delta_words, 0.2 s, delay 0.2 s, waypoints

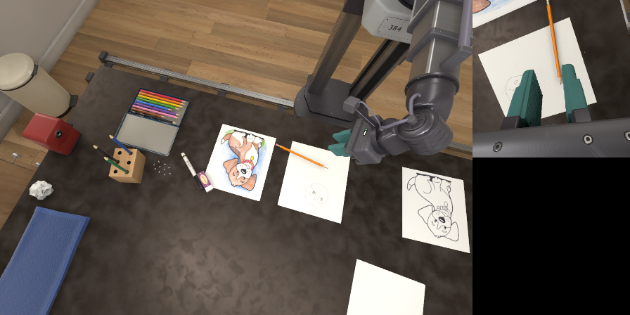R 261 548 232, -45 86 23, 46 0 89, 25. Camera 710, 1 94 34, 100 -1 0

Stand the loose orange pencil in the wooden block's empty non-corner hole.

R down 12 tipaway 0
